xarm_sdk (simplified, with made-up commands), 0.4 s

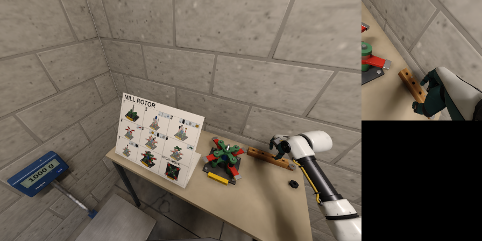R 484 -480 124, -1 -2 -100, 99 -13 -1, 29, tips 15 16 124, 16 76 125, 6 43 73, -10 40 65, -21 39 59. Base. Camera 76 -9 696, 76 -3 -65, -4 -100 0
arm.set_servo_cartesian([484.0, -479.5, 124.1, -179.5, 1.0, 82.4])
arm.set_gripper_position(257)
arm.move_thumb(15.3, 15.6, 124.3)
arm.move_index(15.6, 75.8, 125.0)
arm.move_middle(6.2, 43.5, 73.3)
arm.move_ring(-9.9, 40.3, 65.4)
arm.move_little(-21.4, 39.0, 58.9)
base.move(0.0, 0.0, 0.0)

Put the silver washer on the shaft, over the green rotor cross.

arm.set_servo_cartesian([475.1, -573.9, 82.0, -180.1, 0.7, 91.4])
arm.set_gripper_position(328)
arm.move_thumb(14.9, 10.5, 123.8)
arm.move_index(15.4, 82.7, 125.2)
arm.move_middle(6.3, 43.6, 73.8)
arm.move_ring(-9.9, 40.3, 66.2)
arm.move_little(-21.3, 39.3, 59.8)
base.move(0.0, -0.1, 0.0)
